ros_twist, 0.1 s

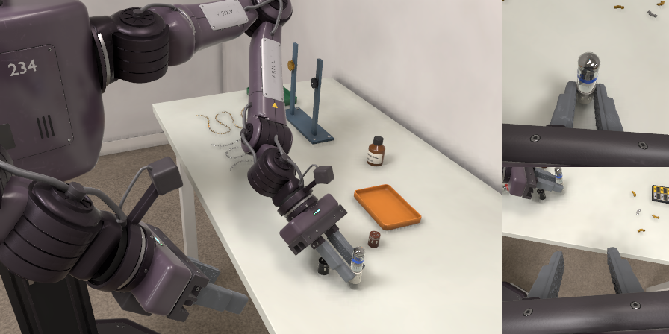R 498 131 197, 6 73 -68, 99 2 12, 48. L 439 410 32, 81 21 -54, 24 -97 -1, 19. Camera 836 -56 594, -71 47 -53, 55 83 1

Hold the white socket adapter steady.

right_twist: {linear: {x: 0.000, y: 0.000, z: 0.000}, angular: {x: 0.00, y: 0.00, z: 0.00}}
right_gripper: {position: 0.048}
left_twist: {linear: {x: 0.000, y: 0.001, z: -0.037}, angular: {x: 0.00, y: 0.00, z: 0.00}}
left_gripper: {position: 0.000}
